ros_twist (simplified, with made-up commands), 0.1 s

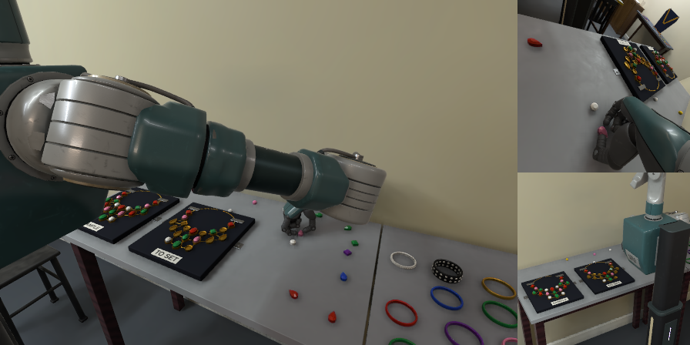R 537 -233 2, 8 -11 -99, -54 83 -14, 9, tips 18 29 106, 18 63 108, 7 44 74, -10 40 65, -21 39 59. Base. Camera -107 -435 491, 82 43 -39, 45 -89 -3

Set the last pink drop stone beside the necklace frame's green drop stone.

twist: {linear: {x: 0.000, y: 0.000, z: 0.000}, angular: {x: 0.00, y: 0.00, z: 0.00}}
gripper: {position: 0.006}
thumb: {thumb_x: -0.001, thumb_y: 0.013, thumb_z: 0.001}
index: {index_x: 0.006, index_y: -0.014, index_z: 0.000}
middle: {middle_x: 0.000, middle_y: 0.000, middle_z: 0.000}
ring: {ring_x: 0.000, ring_y: 0.000, ring_z: 0.000}
little: {little_x: 0.000, little_y: 0.000, little_z: 0.000}
cmd_vel: {linear: {x: 0.000, y: 0.000}, angular: {z: 0.00}}
